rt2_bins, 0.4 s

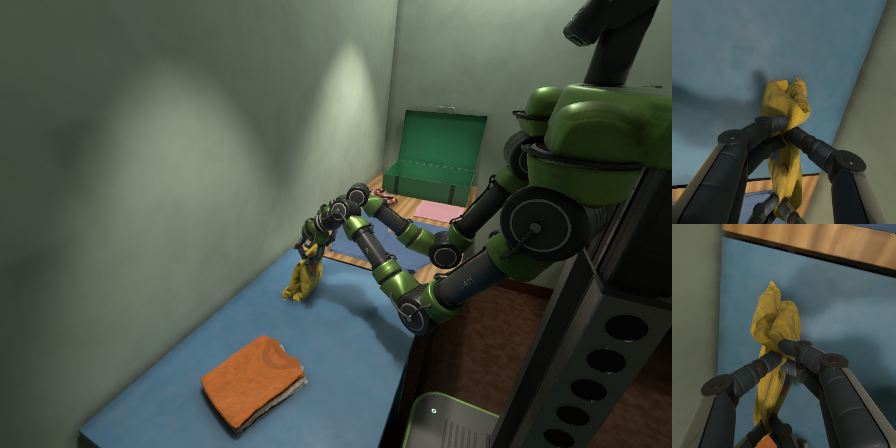R 667 -113 158, 25 6 -97, -91 -34 -25, 0, tips 0 -11 143, 12 2 147, -12 2 146. L 655 9 159, 25 3 -97, 96 9 25, 0, tips 0 11 144, 12 -3 146, -12 -3 146. Base. Camera 210 761 742, 37 -81 -46, -90 -43 2

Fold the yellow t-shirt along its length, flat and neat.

0 106 126 108 129 125 130 255 128 128 128 128 128 128 128 128 128 107 126 108 128 126 128 255 128 128 128 128 128 128 128 128 128 128 128 128
